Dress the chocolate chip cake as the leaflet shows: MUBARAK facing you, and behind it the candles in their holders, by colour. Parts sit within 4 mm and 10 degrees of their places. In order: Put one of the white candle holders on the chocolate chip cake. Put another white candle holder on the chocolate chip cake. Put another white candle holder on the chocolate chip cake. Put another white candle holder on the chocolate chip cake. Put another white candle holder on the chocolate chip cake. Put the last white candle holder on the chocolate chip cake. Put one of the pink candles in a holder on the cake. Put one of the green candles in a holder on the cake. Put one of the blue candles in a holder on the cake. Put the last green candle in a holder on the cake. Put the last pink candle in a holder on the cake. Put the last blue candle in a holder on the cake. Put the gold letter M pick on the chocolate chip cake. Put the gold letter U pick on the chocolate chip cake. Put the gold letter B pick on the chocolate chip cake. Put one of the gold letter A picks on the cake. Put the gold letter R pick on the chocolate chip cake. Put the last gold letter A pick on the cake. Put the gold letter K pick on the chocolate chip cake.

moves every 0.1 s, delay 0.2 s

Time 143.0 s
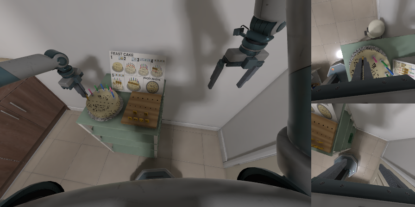C554 R577600348500600499600500506128e527476309 L381648372500600500516500599005e349560295

L501505499
L501505499
L501505499
L501506499
L501506499
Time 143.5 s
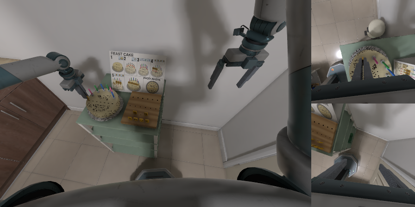C554 R577600348500600499600500506128e527476309 L381651371500600500516500599005e349562295

L502506499
L501505499
L501505499
L501505499
L501505499
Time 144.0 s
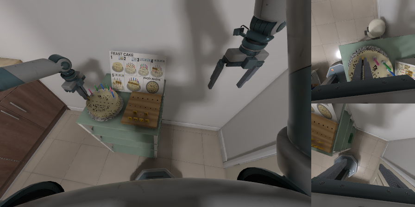C554 R577600348500600499600500506128e527476309 L381654372500600500516500599005e350563295

L501505499
hold
hold
hold
L501501499500500500521
